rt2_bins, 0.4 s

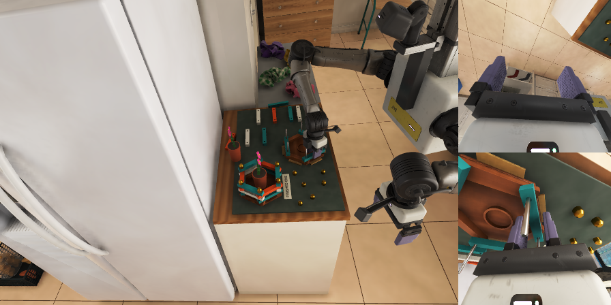R 423 -47 59, 0 0 -100, -32 95 0, 30. L 429 475 347, 0 0 -100, 0 -100 0, 94. Base. Camera 778 807 1036, 1 -70 -71, -98 15 -15

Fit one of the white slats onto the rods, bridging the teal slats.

0 124 85 167 128 128 164 174 128 128 128 128 128 128 0 128 128 128
